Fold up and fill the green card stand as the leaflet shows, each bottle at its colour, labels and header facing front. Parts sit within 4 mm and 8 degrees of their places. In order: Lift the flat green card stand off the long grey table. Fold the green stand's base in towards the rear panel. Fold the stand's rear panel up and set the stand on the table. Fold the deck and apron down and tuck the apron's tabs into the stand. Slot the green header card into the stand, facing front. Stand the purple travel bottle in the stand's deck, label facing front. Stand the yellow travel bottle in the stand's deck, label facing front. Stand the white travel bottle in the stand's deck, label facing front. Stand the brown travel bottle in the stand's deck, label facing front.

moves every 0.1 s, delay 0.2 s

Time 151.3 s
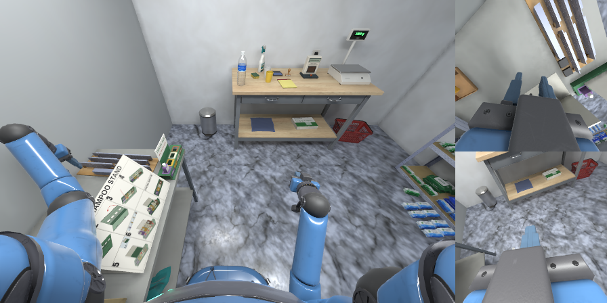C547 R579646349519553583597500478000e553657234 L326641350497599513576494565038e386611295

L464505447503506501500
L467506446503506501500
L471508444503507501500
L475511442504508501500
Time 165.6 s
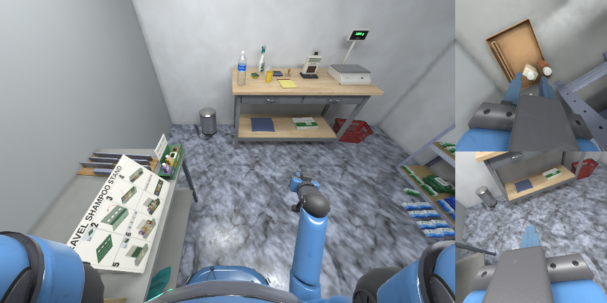C547 R579646349519553583597500477000e553657234 L298670240517597517570500429038e367610237

L500515500
L500509500500500501482
hold
hold
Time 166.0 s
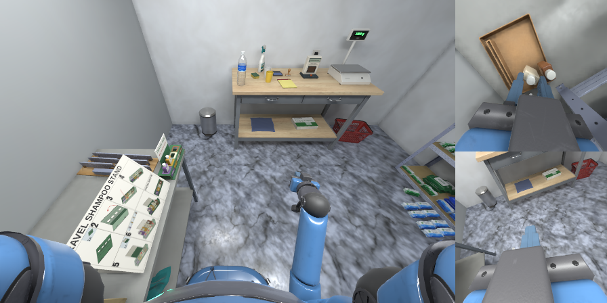C547 R579646349519553583597500477000e553657234 L298677240517597517570500429026e366608237

L499498501500499500500
L498492510499496499500
L497485522499492498500
L498481538499486496500
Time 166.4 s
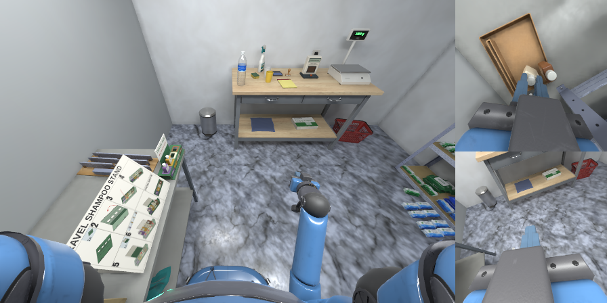C547 R579646349519553583597500477000e553657234 L298677240517597517572500430018e367608237

L500479550499481494500
L503479557499478492500
L506479558499477491500
L508479558499476491500
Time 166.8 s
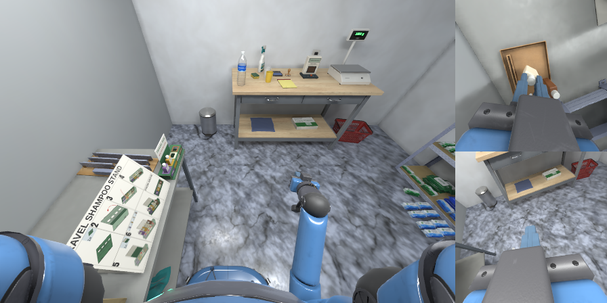C547 R579646349519553583597500477000e553657234 L297669259519596520586493449018e366607244

L510479559500476492500
L511479559500476492500
L512480559500476492500
L513479558499476492500
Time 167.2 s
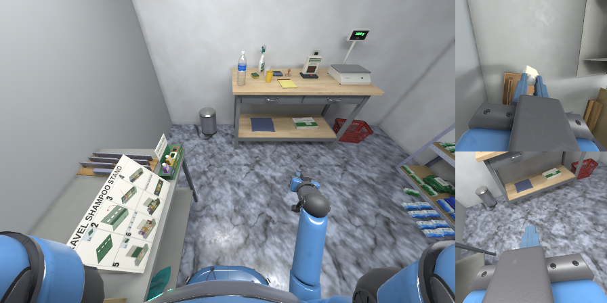C547 R579646349519553583597500477000e553657234 L301660285523594526597481482018e366607256

L514480557499476493500
L514480558500475494500
L515480558499475494500
L515479557499475494500
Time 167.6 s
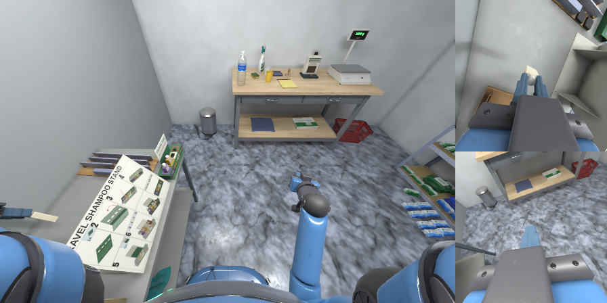C547 R579646349519553583597500477000e553657234 L306652307522592532595472514018e369608267

L516479556499474494500
L517480555499474495500
L518479555499474497500
L521480554499472498500
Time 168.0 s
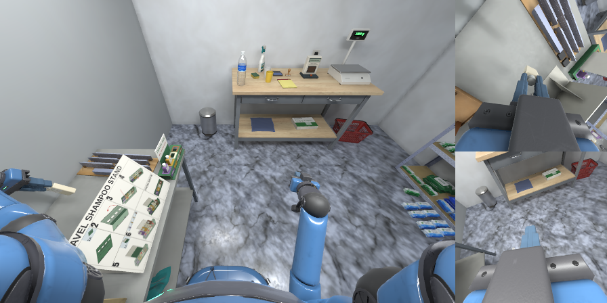C547 R579646349519553583597500477000e553657234 L314642336516591539577464553018e374609278

L524481552499471499500
L528482548500470499500
L531483542502469501500
L533487533505469503500
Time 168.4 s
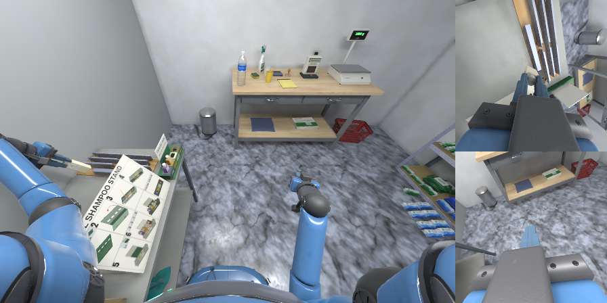C547 R579646349519553583597500477000e553657234 L323633360500591541547464581018e381610290

L534492524508470504500
L534498512513472505500
L534503502517475506500
L531505494518479506500
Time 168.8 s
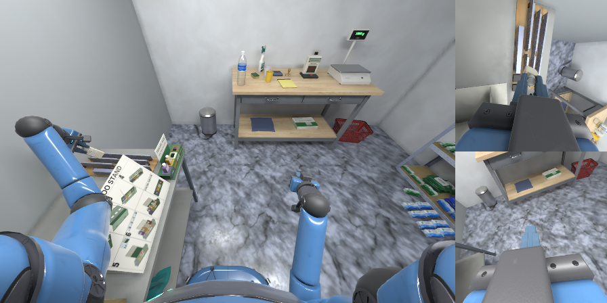C547 R579646349519553583597500477000e553657234 L338629373476587544508457590018e395619298

L527503491517484506500
L520502492513488505500
L514502494509492504500
L507501497505496502500
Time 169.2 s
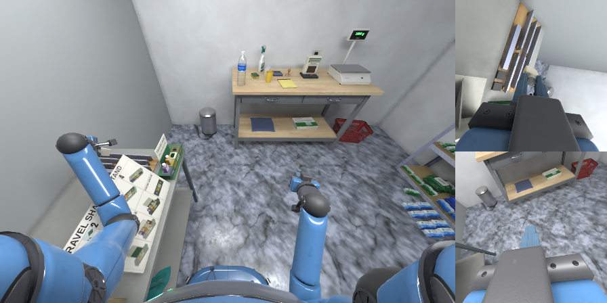C547 R579646349519553583597500477000e553657234 L351631371454570554489435575018e413638290

hold
hold
hold
hold
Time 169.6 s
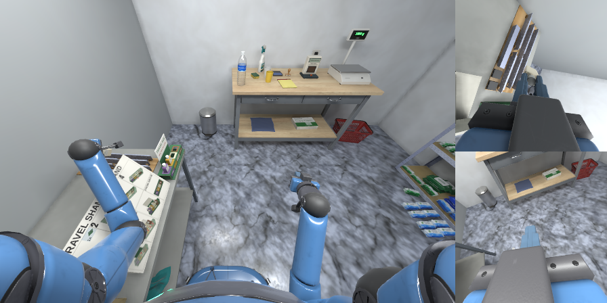C547 R579646349519553583597500477000e553657234 L354631369449566556486430570018e419643286

B502499500
B506496500
B513492500
B520488500
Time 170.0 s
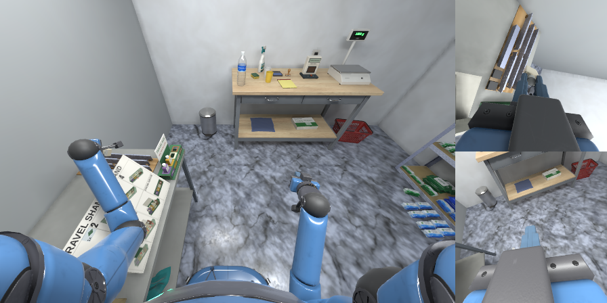C547 R579645349519553583597500477000e553657234 L354631370449566556486430570018e419643286

B526484501
B530481501
B534479501
B535479500
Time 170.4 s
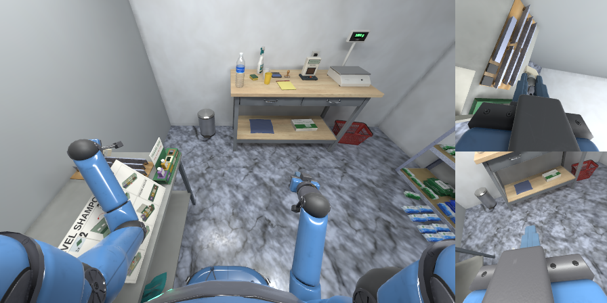C547 R579645349519553583597500477000e552657233 L354631370449566556486430570018e418643284

B535479500
B534479501
B533480501
B529482501
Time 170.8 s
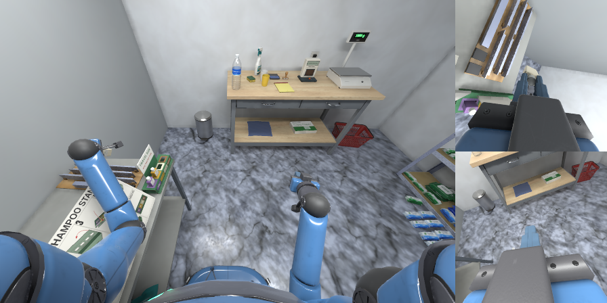C547 R579646349519553583597500477000e552657232 L354631369449566556486430570018e417643284

B524485500
B518489500
B512493500
B505497500
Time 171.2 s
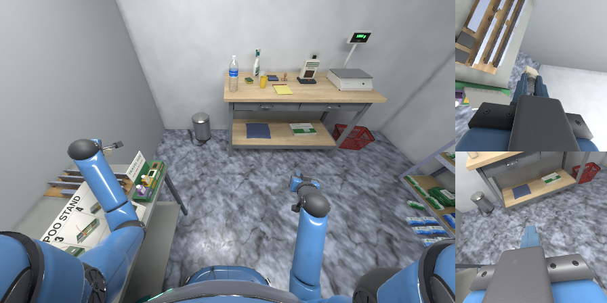C548 R579646348519553583597500477000e552657232 L353631369449566555487430571018e417643284

hold
hold
hold
hold
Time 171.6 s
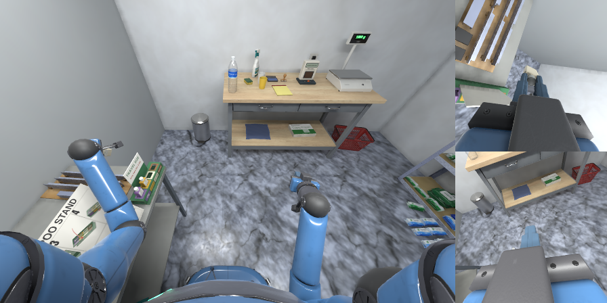C547 R579646349519553583597500477000e553657234 L354631369449566556486430570018e419643286

hold
L501506515498501499500
L502512530497502498500
L508513538494503497500
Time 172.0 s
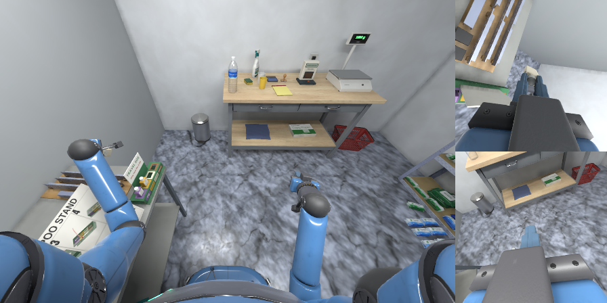C547 R579646349519553583597500477000e553657234 L354631370449566555486430571018e418643286

L518512541491504495500
L532508539488505493500
L544504533486505492500
L551502523485505492500
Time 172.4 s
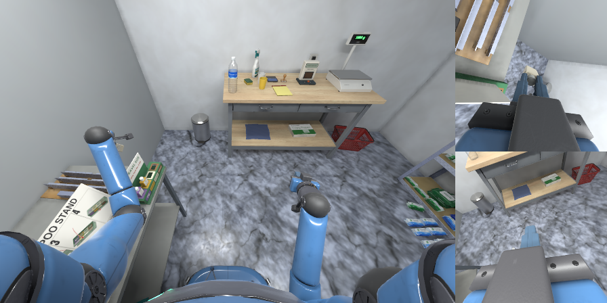C547 R579645349519553583597500477000e553657234 L359637387457575550486440579018e418636296

L553503512483504492500
L546507500482502493500
L537513490481500494500
L523523482482497495500
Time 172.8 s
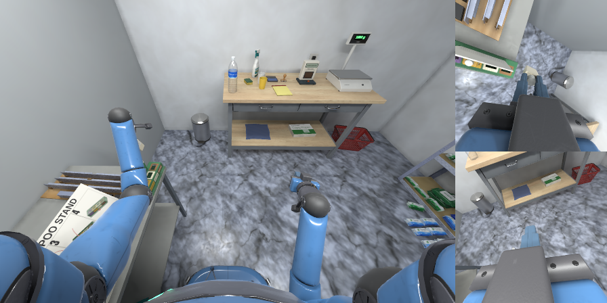C547 R579646349519553583597500477000e553657234 L381639396469590531485463592018e422625310

L510532477484496496500
L499541474487496497500
L491543474489495498500
L490537478492496499500
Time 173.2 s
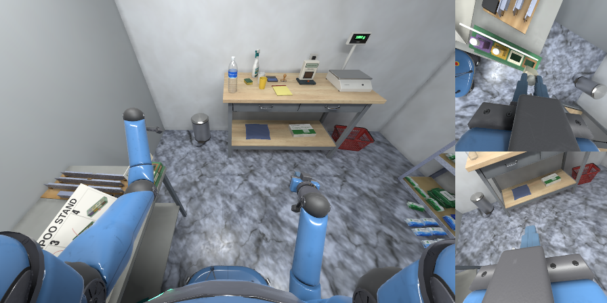C547 R579646349519553583597500477000e553657234 L390651387475597505480489597018e426623313

L492527484496498499500
L496514491498499500500
hold
hold
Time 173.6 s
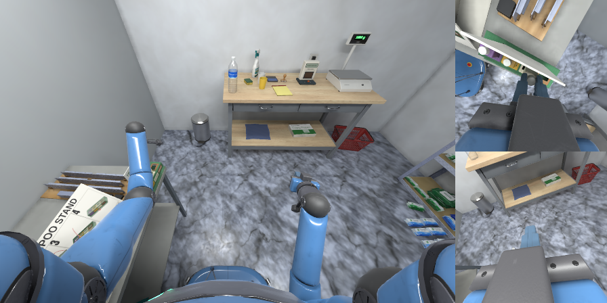C547 R579646349519553583597500477000e553657234 L386666379477597494475500597018e425627309

hold
hold
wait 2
L499499500
L499499499
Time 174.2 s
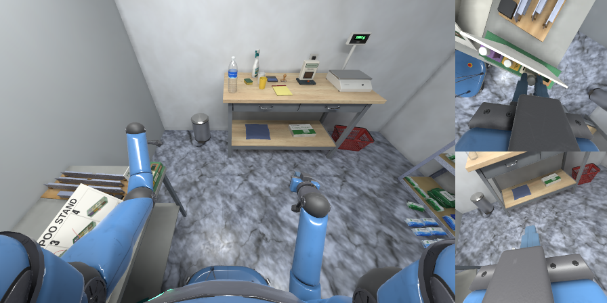C547 R579646349519553583597500477000e553657234 L386666379476597494475500597018e425627309

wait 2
L500499500
hold
L500501500
L500505499500499500500
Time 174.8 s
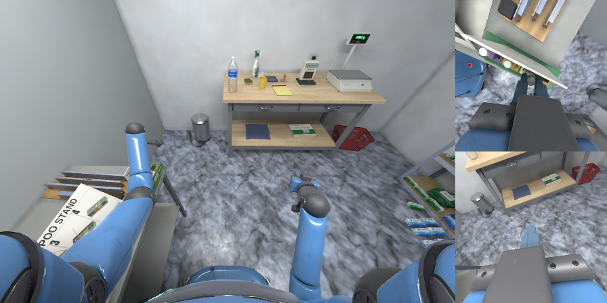C547 R579646349519553583597500477000e553657234 L386666379476597494475500597018e425627309

L500508499
L499509500
L500511500
L501514499
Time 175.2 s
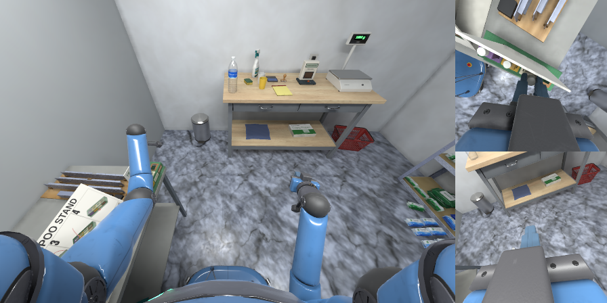C547 R579646349519553583597500477000e553657234 L385668378476597494474500597018e425628308

L501517499
L501518500
L501514500
hold
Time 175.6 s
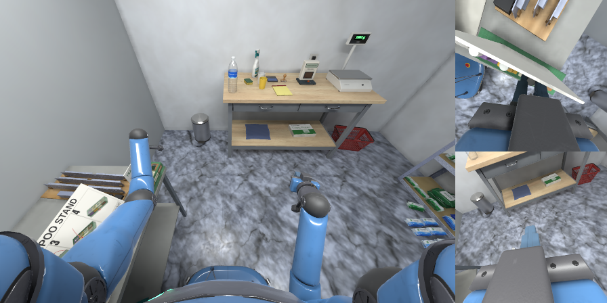C547 R579646349519553583597500477000e553657234 L385675378476597493474500597018e425629307

hold
L500500500500500499514
hold
hold
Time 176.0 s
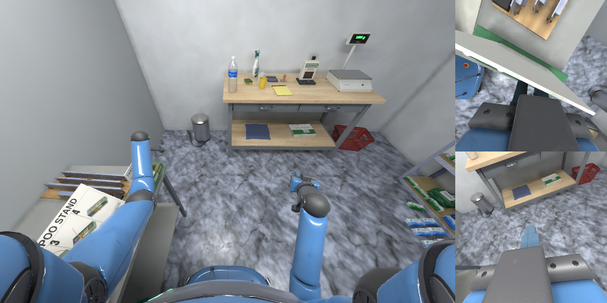C547 R579646349519553583597500477000e553657234 L386678378476597494474500597018e426630307

hold
hold
hold
L501498499500500500506
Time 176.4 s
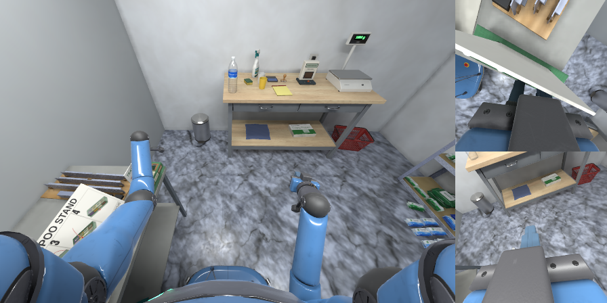C547 R579646349519553583597500477000e553657234 L386678378477597494474500597032e425629307

L503485498501500501500
L504471496502500502500
L506465490507501504500
L508465483511501506500
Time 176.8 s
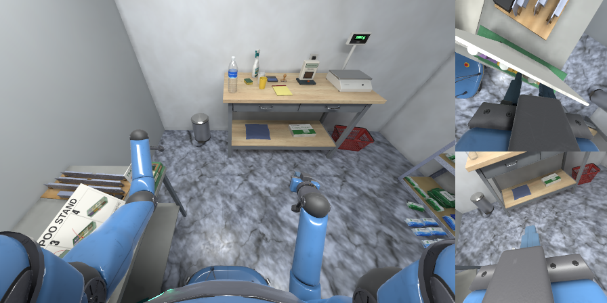C547 R579646349519553583597500477000e553657234 L387673378476597495474499597038e426630306

L502462476514501508500
L492456471516502510500
L480454467515502510500
L469456466511501510500
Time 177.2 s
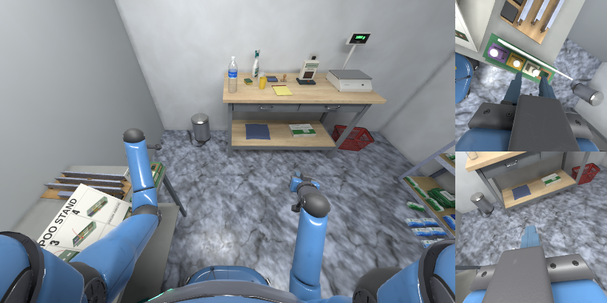C547 R579646349519553583597500477000e553657234 L388657370466593513477478595038e429639297

L462461466508501510500
L459465464505501510500
L457469462503501509500
L457473461501501509500
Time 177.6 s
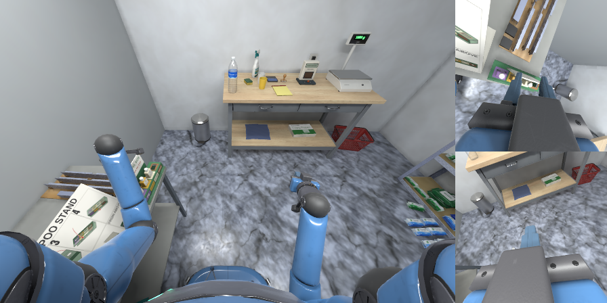C547 R579646349519553583597500478000e553657234 L374638355454584529484460590038e427645287

L456477458498501509500
L455482456495501508500
L454486456494501506500
L454490456493502505500
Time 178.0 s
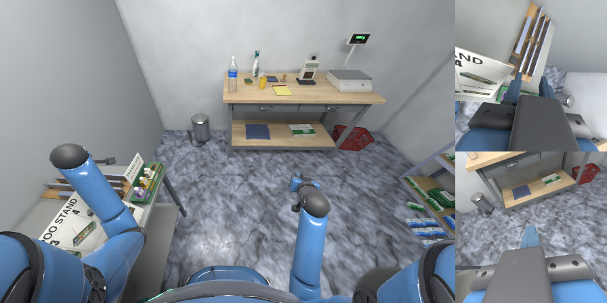C547 R579646349519553583597500478000e553657234 L355627337444577530492459591038e419645282

L455492456492502504500
L455493455491502503500
L456493455491502502500
L456492455492503501500
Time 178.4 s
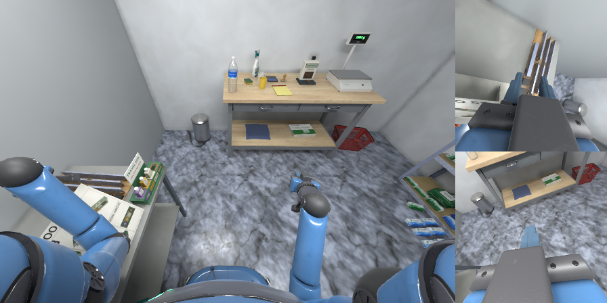C547 R579646349519553583597500478000e553657234 L335623317439576523497469595038e409643276

L457491454492503500500
L458490453492502500500
L460491452493502499500
L461492450493503498500
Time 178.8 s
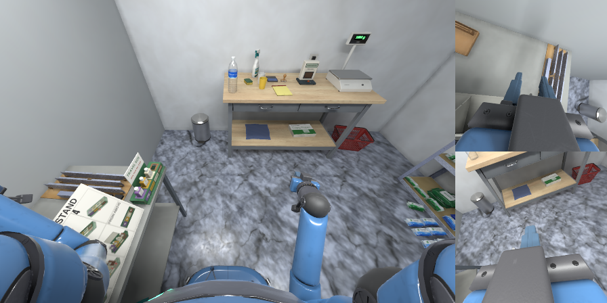C547 R579646349519553583597500478000e553657234 L315619297440578516502481598038e396638269

L463495449493503497500
L466499448493503496500
L469506447494503495500
L471513447495503494500
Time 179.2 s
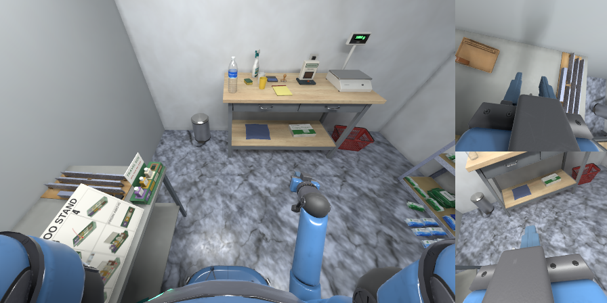C547 R579646349519553583597500478000e553657234 L298617275444582510506492599038e383630260

L474521448495504492500
L477528450495504491500
L481534452496504491500
L483538454497504491500
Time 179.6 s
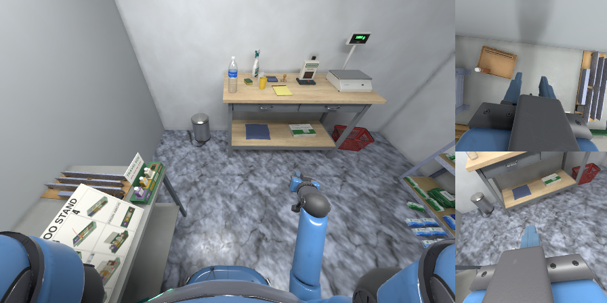C547 R579646349519553583597500478000e553657234 L286624252454589506511499599038e375623248

L485541455498503491500
L489544457499503491500
L494545458499503493500
L501545459499502496500
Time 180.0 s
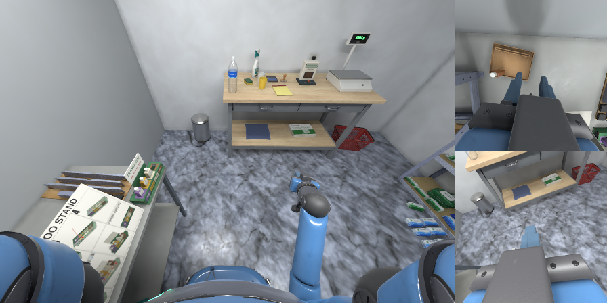C547 R579646349519553583597500478000e553657234 L278641231468595505517500599038e371617237

L506540465499502498500
L508532473500501500500
L507520483
L504509493499500501500
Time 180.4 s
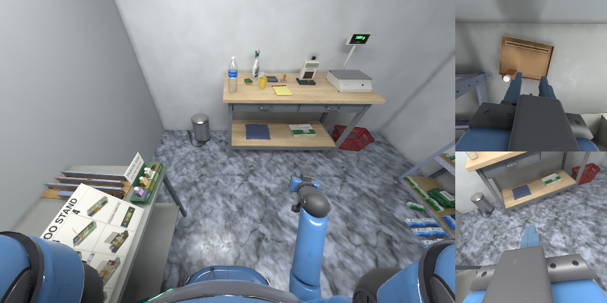C547 R579646349519553583597500478000e553657234 L279660214474596506521500598038e371614229

hold
hold
hold
hold
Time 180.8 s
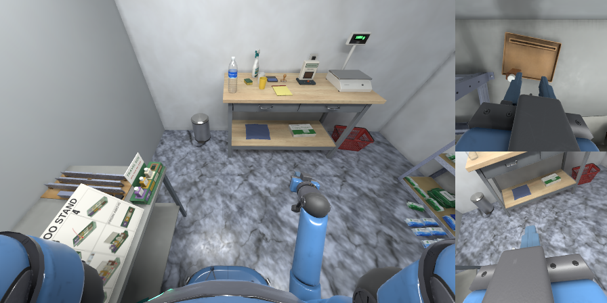C547 R579646349519553583597500477000e553657234 L280663211473596505521500598038e373617227

hold
L501500500
hold
hold
L500500500
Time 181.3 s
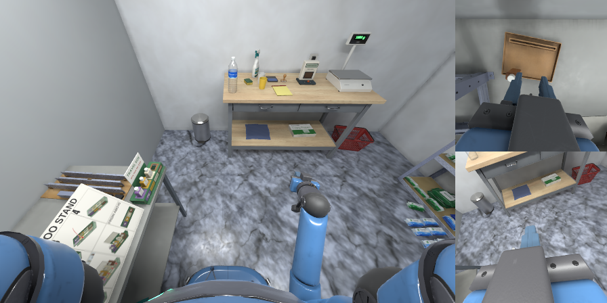C547 R579646349519553583597500477000e553657234 L280663211473596505521501598038e373617227

B500500501
B502500510
B505499522
B507498529
B506498522
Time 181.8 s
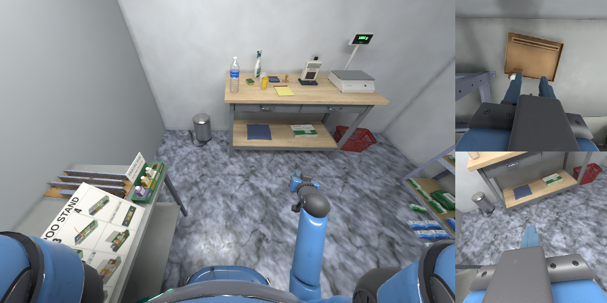C547 R579646349519553583597500478000e553657234 L280663211473596505521501598038e373617228

hold
hold
hold
hold
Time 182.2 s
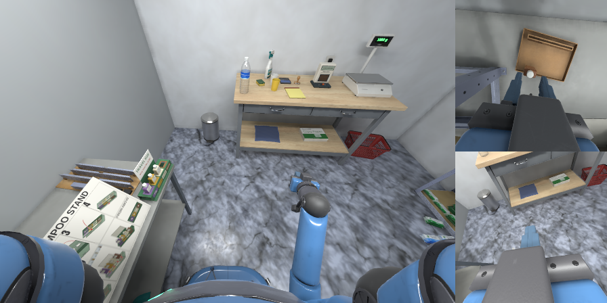C548 R579646349519553583597500477000e553657234 L280663211473596505521501598038e373617226

hold
hold
hold
L500508500500503500500
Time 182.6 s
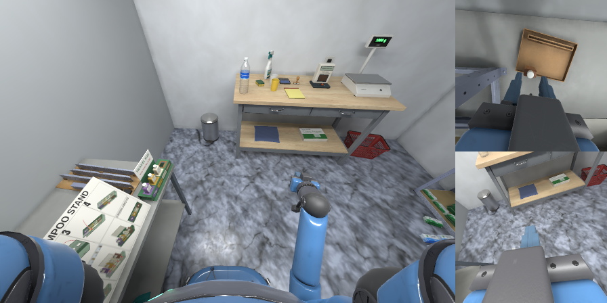C547 R579645349519553583597500477000e553657234 L280664211473596505521500598038e373617227

L500517498501505500500
L500521498501504500500
L500522499
L500522500
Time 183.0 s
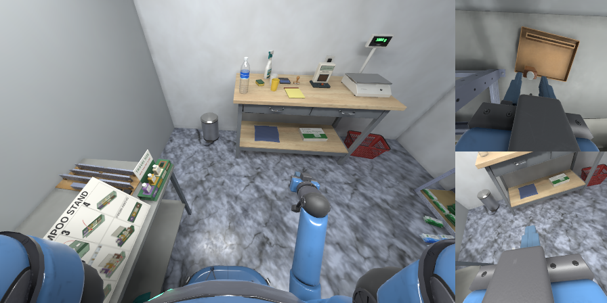C547 R579646349519553583597500477000e553657234 L280668211473596507525500597038e373617226

L500519500
L500511500
hold
hold
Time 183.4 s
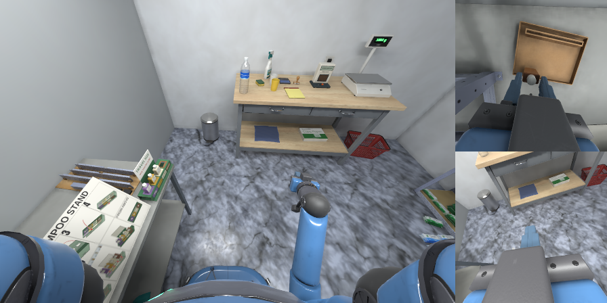C547 R579646349519553583597500477000e553657234 L280677211474596508526500597038e373617226

hold
L501500500500500500476
hold
hold
hold
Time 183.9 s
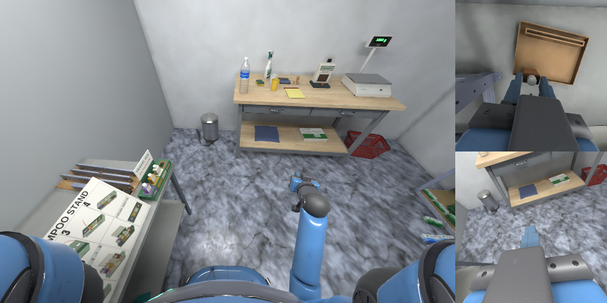C547 R579646349519553583597500477000e553657234 L280678211473596507526500597038e373617226

hold
hold
L499497502
L495487508500500499500
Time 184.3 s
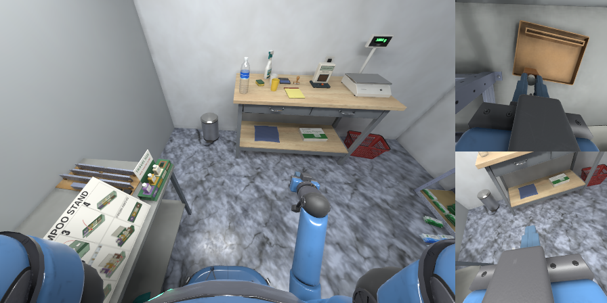C547 R579646349519553583597500477000e553657234 L281678211473596507526500597018e374617226

L490475517
L488465529500501499500
L489460538500501498500
L492458545500500499500
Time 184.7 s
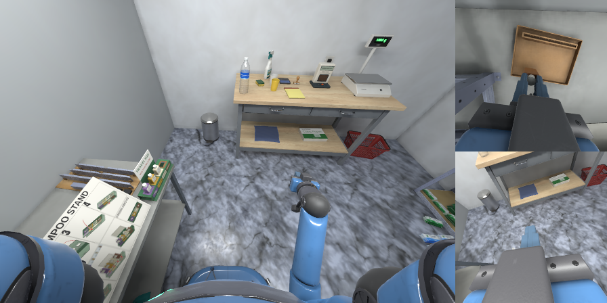C547 R579645349519553583597500477000e553657234 L278672215474596507526499597018e372614228

L497460549
L503465551500500501500
L508469552500500502500
L512473553500500502500
